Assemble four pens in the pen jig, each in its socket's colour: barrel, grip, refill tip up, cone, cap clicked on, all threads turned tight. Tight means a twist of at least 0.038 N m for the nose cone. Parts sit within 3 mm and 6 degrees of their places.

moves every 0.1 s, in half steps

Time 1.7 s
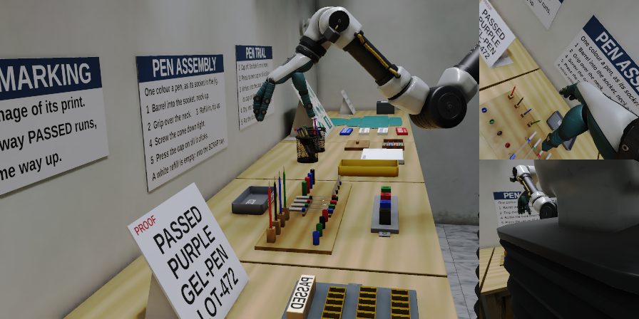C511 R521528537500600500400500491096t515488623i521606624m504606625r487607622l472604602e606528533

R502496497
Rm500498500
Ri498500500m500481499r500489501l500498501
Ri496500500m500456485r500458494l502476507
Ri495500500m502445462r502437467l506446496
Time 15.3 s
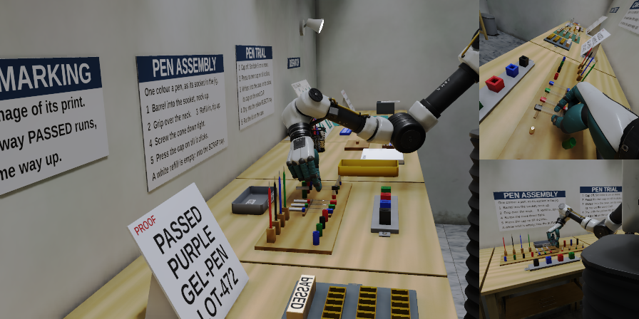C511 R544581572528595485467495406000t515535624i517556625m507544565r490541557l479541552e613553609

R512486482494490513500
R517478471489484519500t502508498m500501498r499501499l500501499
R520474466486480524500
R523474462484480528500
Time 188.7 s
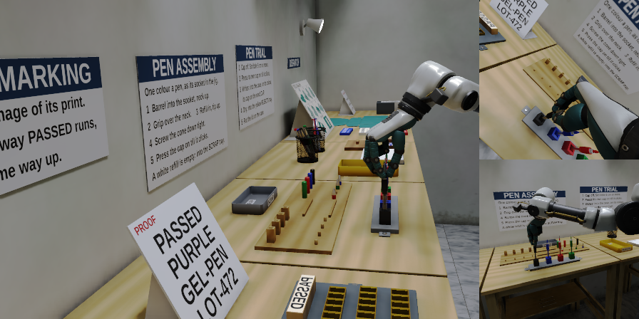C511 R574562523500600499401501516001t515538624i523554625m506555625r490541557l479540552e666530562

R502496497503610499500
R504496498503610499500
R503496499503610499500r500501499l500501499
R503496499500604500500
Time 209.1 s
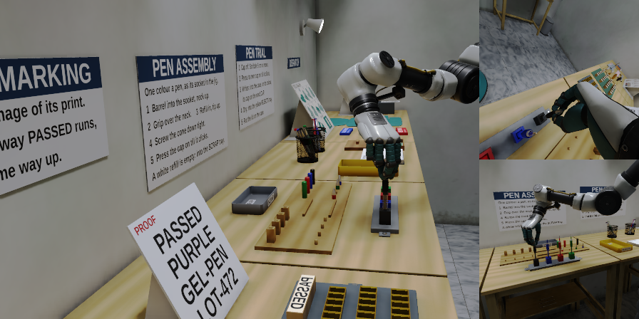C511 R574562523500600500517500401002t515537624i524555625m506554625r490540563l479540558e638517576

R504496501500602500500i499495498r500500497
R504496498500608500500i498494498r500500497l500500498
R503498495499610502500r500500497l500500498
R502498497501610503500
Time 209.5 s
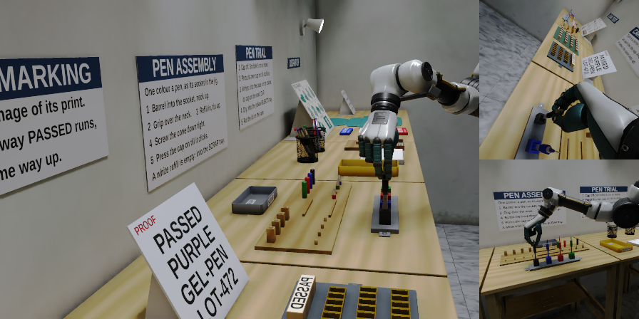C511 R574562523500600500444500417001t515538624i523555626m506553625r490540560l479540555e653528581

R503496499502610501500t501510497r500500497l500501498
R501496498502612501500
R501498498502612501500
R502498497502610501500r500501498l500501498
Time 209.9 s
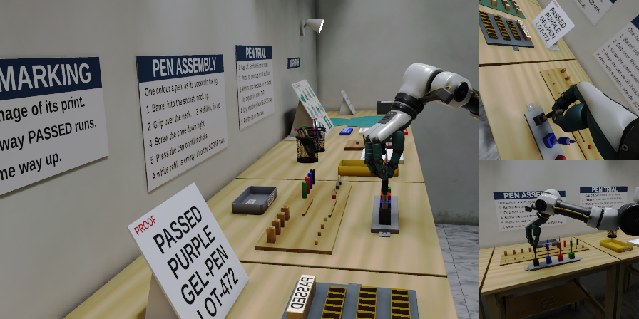C511 R574562523501600499402500481001t515538624i523555626m506553625r490540558l479541553e665532569

R503496499503610499500
R501496498503610499500
R501498498503612499500r499501499l500500499
R502496497503612499500
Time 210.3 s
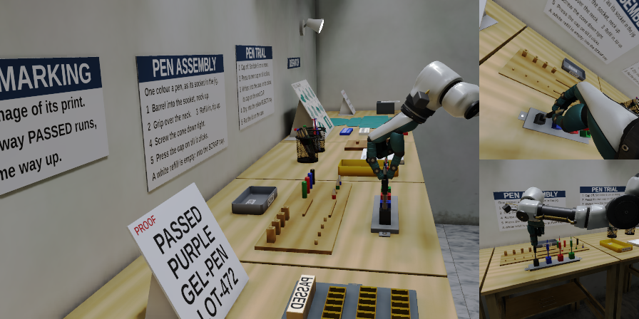C511 R574562523501600499417501556001t514538624i523555626m506553625r490541556l478542551e664526554

R504496498503610499500
R503496499503604499500r500502500
R503496499502588501500
R503494502502554501500
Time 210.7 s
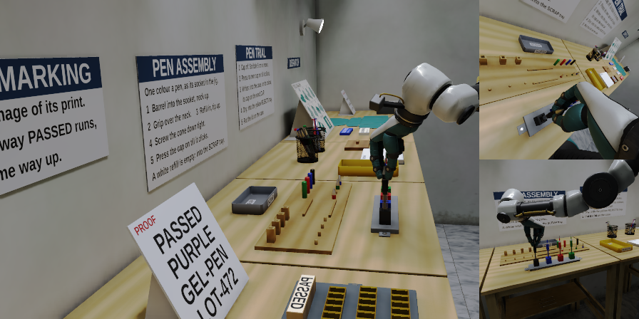C511 R574562523500600500469500595001t514538624i523555626m506553625r490543556l478542551e651511543

hold
hold
R503496499500500500500
R503496499
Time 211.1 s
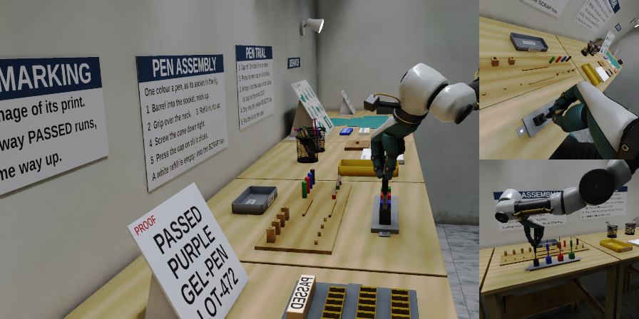C511 R574562523500600500474500596002t514538624i523555626m506553625r490543556l478541551e649508542

hold
R503496499500484500500t501505498i499497499m500498499
R503496499500456500500t500499500i500499500m500499500
R503496499498428499500t500498500i500502500m500502500
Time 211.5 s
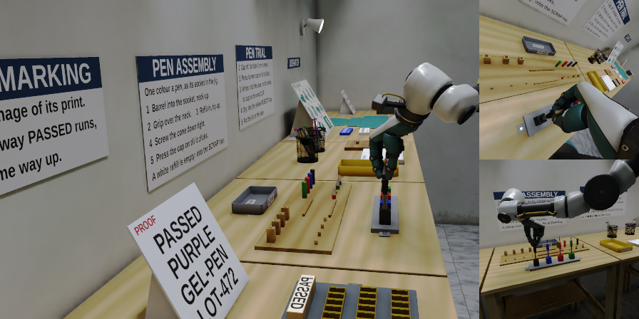C511 R574562523500600500461500592003t514537624i523555626m506553625r490543556l478541551e652512543

R504496501500406500500t500496500i500504500m500505500
R504496501499394502500t500495500i500507500m500509500r500499502l500499501
R503496499499386502500t500495500m500508500r500498506l501497503
R502496501500388500500t500499500i500503500m500504500r500499504l501498505
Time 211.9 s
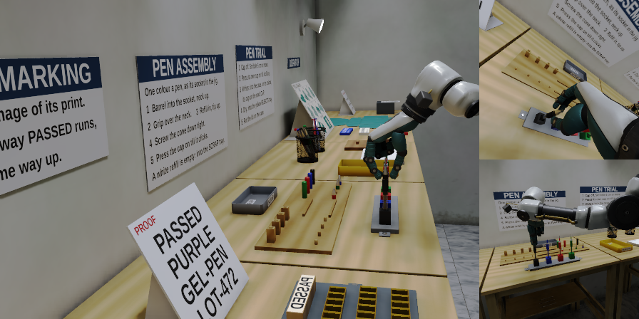C511 R574562523501600500406501534016t514531624i523562626m506562625r490542560l478539553e664526555

R502496501502388501500r500497504l501499503
R502496501499388502500r500498504l500500502
R501496498499386502500r500499505l500501503
R503496499500388500500
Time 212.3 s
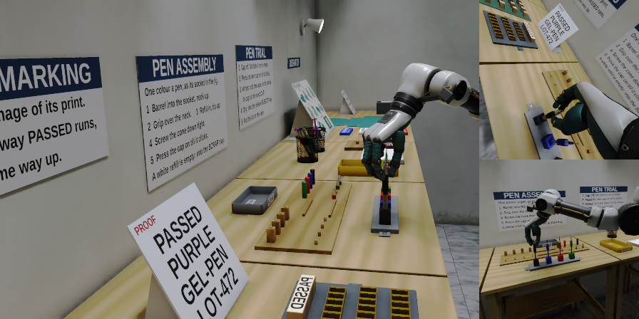C511 R574562523500600500410500457015t514532624i523562626m506562625r490540565l478539557e665532569

R503498499500386500500l500500503
R503498499498388499500
R501496498498394499500
R503494499498420499500l501500501
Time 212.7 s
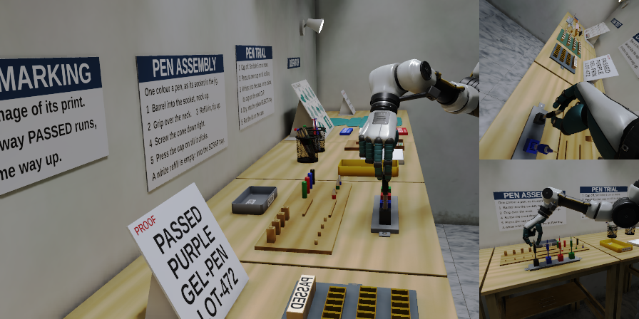C511 R574562523499600500464500407015t514532624i523562626m506562625r490540566l478539559e652528581

R503494499498458499500
hold
hold
hold
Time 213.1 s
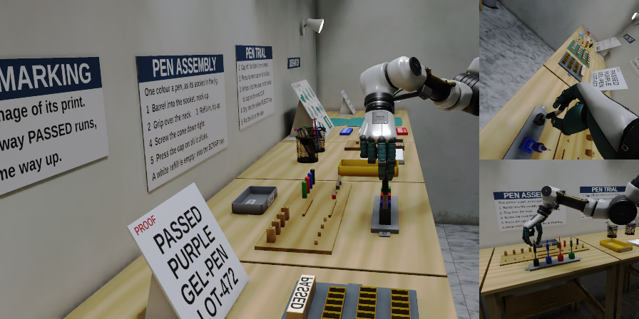C511 R574562523500600500474500403015t514532624i523562626m506562625r490540566l479539560e648526582

hold
hold
Rt501504500i500494500m501495500
R503498499500504500500
Rt500504500i500493499m500495500
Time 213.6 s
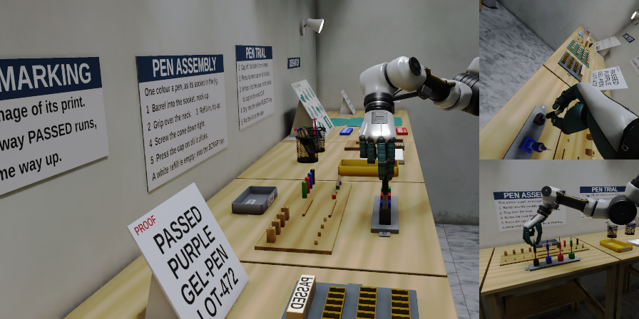C511 R574562523500600500474500403011t515534624i523559626m506560625r490540566l479539560e648526582

R503498499500506500500t500504500i500493499m500495500
R503496499500506500500t500499500m500495500
R503498499500508500500i500500499m500494500
R503498499500524500500t501505499i499499499m500499499
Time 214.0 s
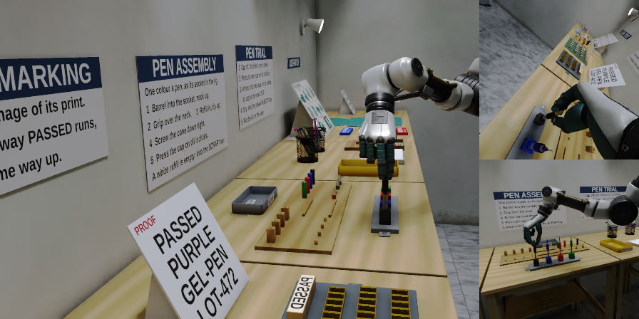C511 R574562523500600500470500405005t515534625i524553626m507554626r490540566l479539560e649526582

R503498499500546500500t501511497i499498499m499499498r500500498l500500498
R506498499502568501500t501512497r500500497
R504496501502580501500i499495499m500497498l501500497
R503496499500586500500t502509497i499494498m500495498r500500497
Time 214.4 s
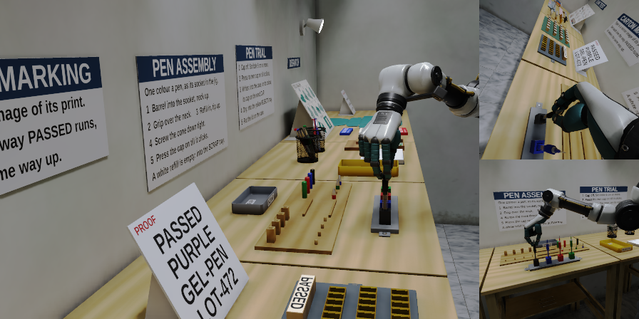C511 R574562523500600500432500426002t514538624i524554625m506556625r490540564l479539558e658531578

R501496498500588500500t502510497m500493497r500500497l501500497
R501498498502588501500t503510497r500500497
R501496498502588501500m499495497r500500497l500500498
R503496499502588501500t505510497r500500497l500500498
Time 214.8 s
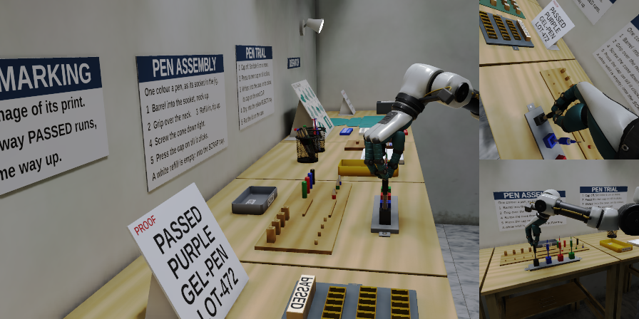C511 R574562523500600499402500479001t512538624i524553625m506555625r490540560l479539555e666532567

R502496501502588501500
R500496500503588499500t506510497r500501498l500501498
R500496500503588499500t503506498i499498499m501496499
R501496498502584501500
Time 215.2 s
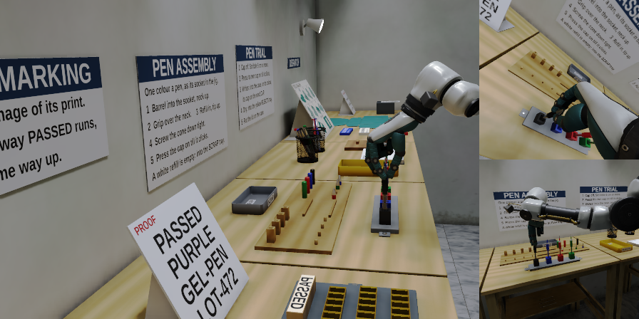C511 R574562523501600500409501540000t512538624i524551624m506556625r491541558l479540552e664527555

R502496501501576503500m500495498r499501499l500501499
R504496501500548500500t505507498i499499500
R503496502500520500500
Rt505507498i500501500r500502499
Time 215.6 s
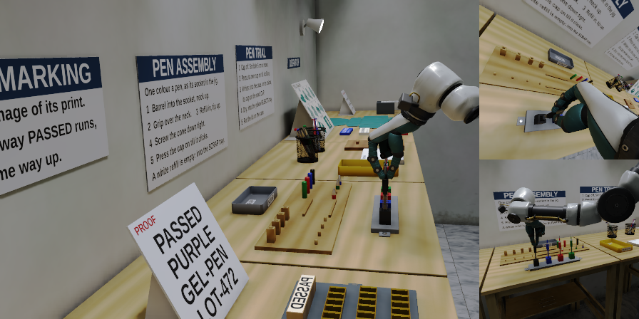C511 R574562523500600500429500570001t512538624i523551624m506557626r490541557l478541551e660521549

Rt505508498i500501500m500493497
Rt505509498i500499500
Rt502505499i500499500m500496498r499500500
Rt499500500m499500500r500499500
Rt500498500i500503500m499502500
Rt500496500i500505500m500504500
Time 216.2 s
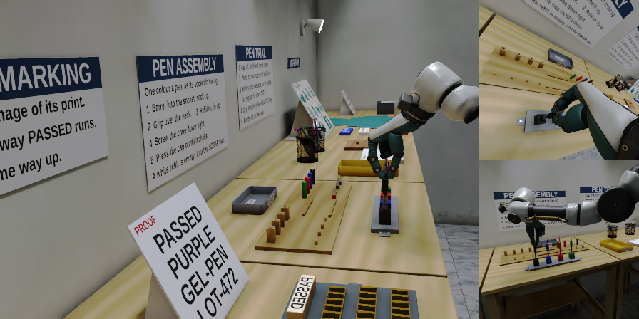C511 R574562523500600500429500570003t511536624i523550624m506558626r490542556l478541551e660521549

Rt502493500i500512501m500507500r500499502l500499501
Rt503493500i500513501m500505500r500497503l501497503
Rt503497500r500499506l500498505
Ri500503500m500500499
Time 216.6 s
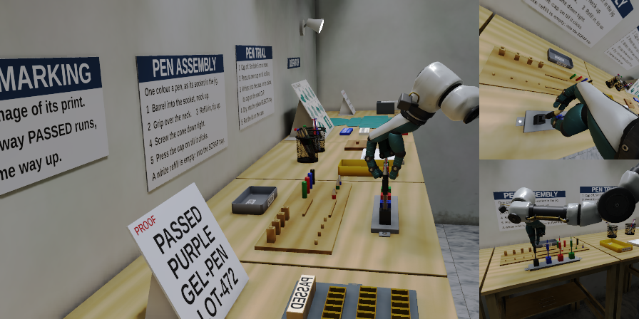C511 R574562523500600500429500570019t514530624i523564625m506564626r490540560l479539554e660521549

R502484497r500499503l501500503
R502462497r500500502l501500502
R502444511500496500500r500500502
R503436535500490500500r500500502l500500502
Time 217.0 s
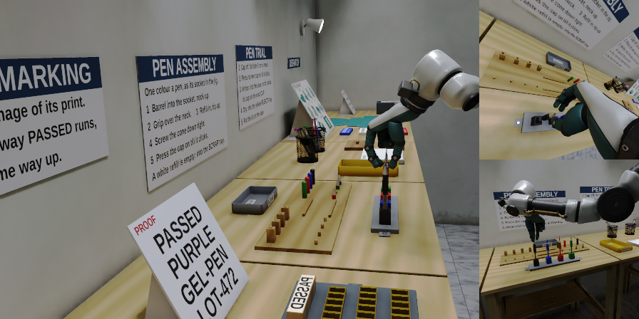C511 R574555525500600500428500569018t515530624i523564625m506563625r490540564l479539558e659521549

R500448565500480500500r500500502
R497474592500470500500
R495494612502466501500
R497500616501464503500
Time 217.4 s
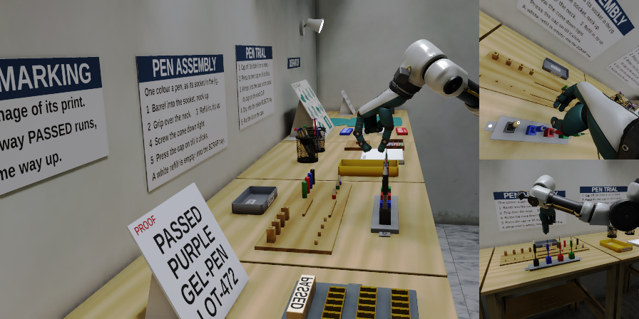C511 R573550541500600500417500555018t515530624i523564625m506563625r490540565l479539559e660529564

R497500613501464503500l500500501
R497500613501464503500
R497504613501464503500
R497512613502464501500
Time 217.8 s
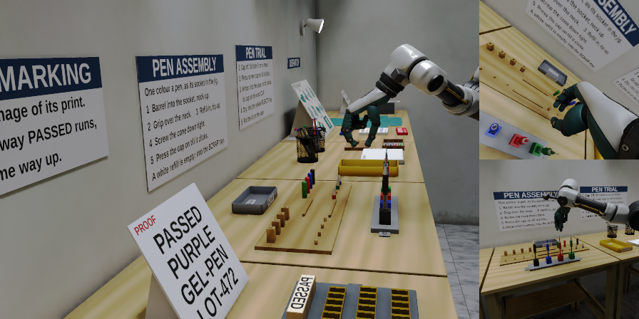C511 R571552568498600500404498529018t515530624i523564625m506563625r490540566l478539560e660532596

R496526610502464501500
R496540603499466502500
R498550600499468502500
R498552597500470500500
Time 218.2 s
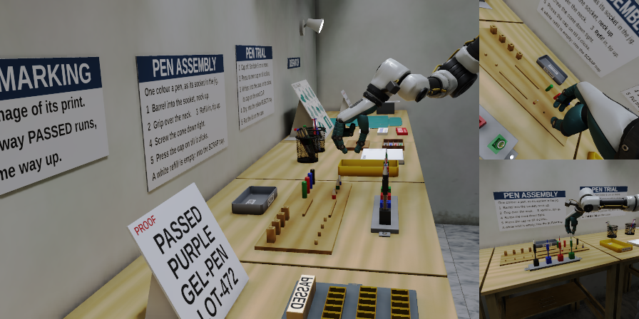C511 R569561590497600500400497505018t515530624i523564625m506563625r490540566l478539560e660517635

R496554596500470500500
R495554595499470502500
R495554590501470503500
R495550580501474503500
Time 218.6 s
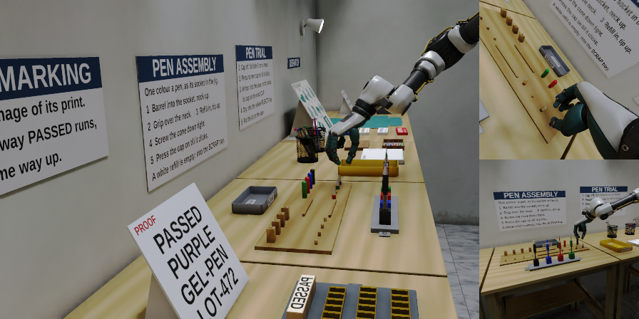C511 R568573609497600500401496483018t515531624i523564625m506563625r490540566l478539560e659497652

R497542558501482503500
R499532531499490502500
R501520506
hold
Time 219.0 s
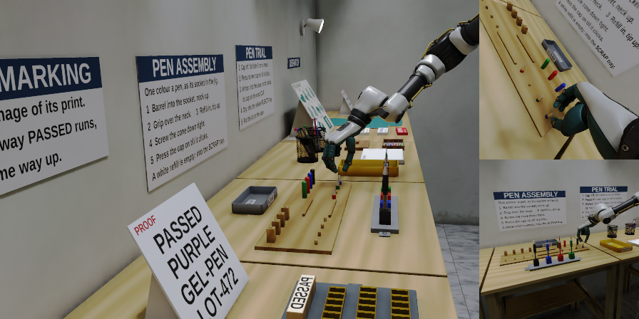C511 R567579615496600499403496477018t515531624i523564625m506563625r490540566l478539560e660499652

hold
R501496498
hold
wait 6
R501496496
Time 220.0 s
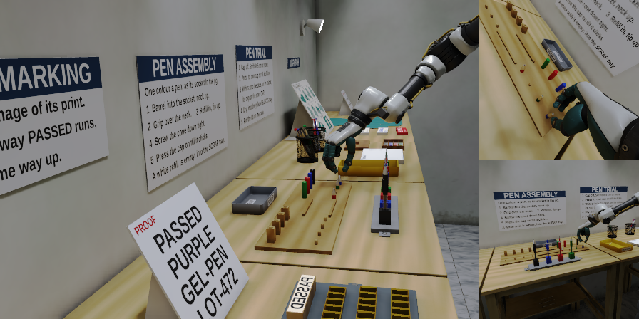C511 R567579615496600499403496477018t515531624i523564625m506563625r490540566l478539560e661499652

hold
hold
hold
R501514498
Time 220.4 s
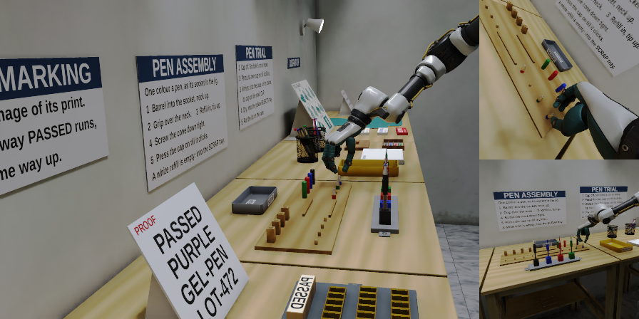C511 R567579615496600499403495477018t515531624i523564625m506563625r490540566l478539560e661500652

R501532498
R501540496
R501536496
R501522498
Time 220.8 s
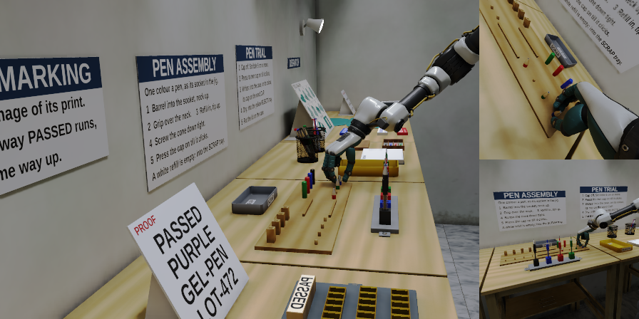C511 R567588614496600499403496477018t515531624i523564625m506563625r490540566l478539560e663508646

hold
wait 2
Rt500504500i500497500m500496500
hold
Ri500496500m500496500
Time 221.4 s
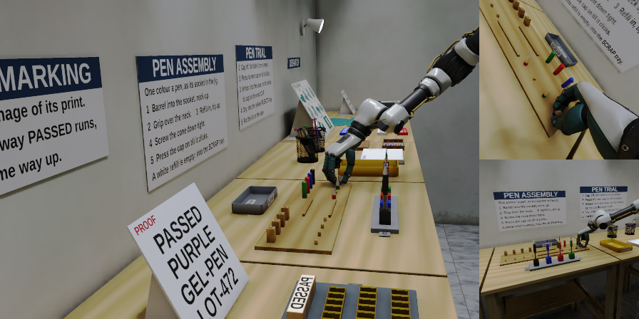C511 R567588615496600499403496477013t515533624i523562625m506561625r490540566l478539560e663510645

Rt500503500i500496500m500496500
Rt500503500i500496500m500496500
Rt500503500i500496500m500496500
Rt500504500i500496500m500495500
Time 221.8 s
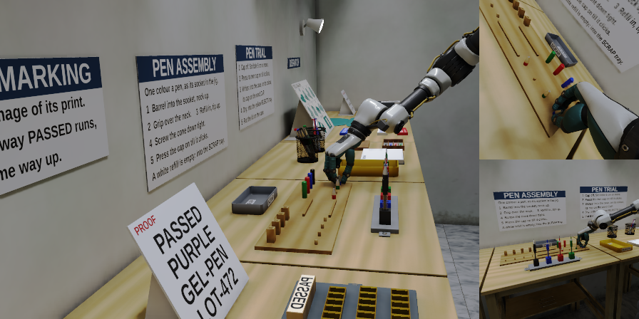C511 R567588615496600499403496477006t515536624i523557625m506557625r490540566l478539560e663510645

Rt500499500i500496500m501500500
Ri500495500m500501500
Rt501505499i500499500m500498499l501500499
Rt501511497i499499499m500495498r500501498l501501498
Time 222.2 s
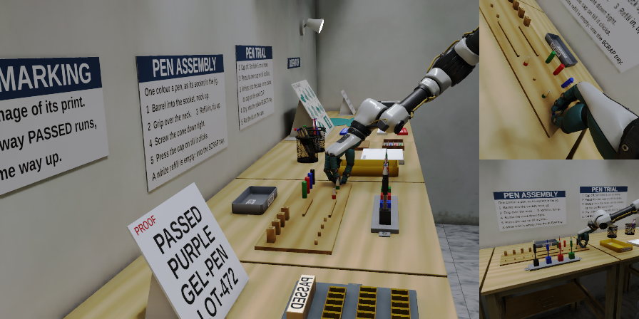C511 R567588615496600499403495477006t515535624i524554626m506556626r490540566l478539560e663509645

Rt501509498i499500499r500500497l501500497
R501492498i499498498r500500497l501500497
R501482498t501507498i499496498r500500497l500500497
R501472498m499496498r500500497
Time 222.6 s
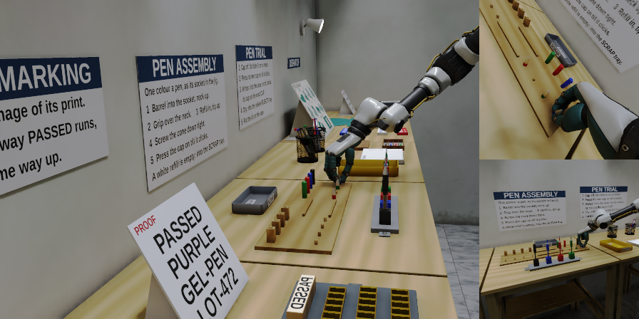C511 R567587615496600499403495477003t515537624i523556625m507555625r490540562l479539556e663508646

R502470497t501508497r500500497l500500498
R502474497r500500497l501501498
R502486497501500498500l501501498
R501494498t500507498r500501498l500501498
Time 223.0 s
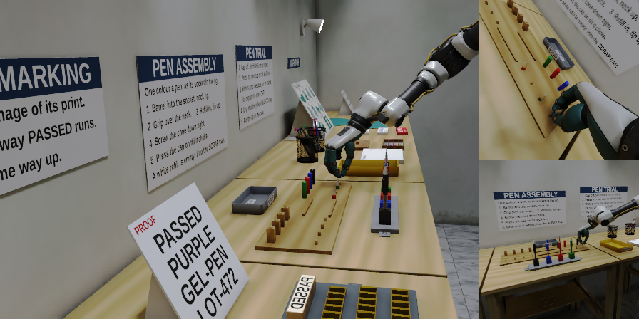C511 R567582615496600499403496477002t515538624i523556625m506555625r491540559l479540553e662504649

hold
hold
Rr499501499l500501499
R501494496500498500500
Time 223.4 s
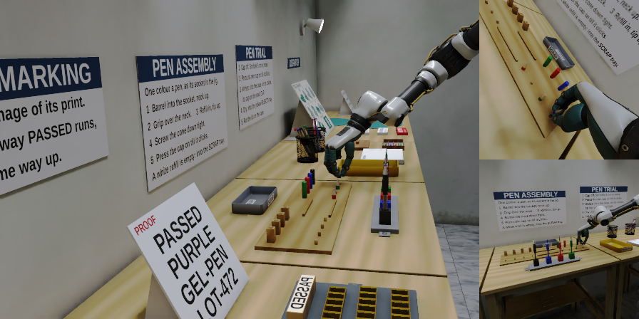C511 R567582615496600499403496477003t515538624i523556625m506555625r490541557l479541552e662504649

R503488488500490500500
R504480479499482502500r500502499
R507472468499472502500
R507466461499464502500
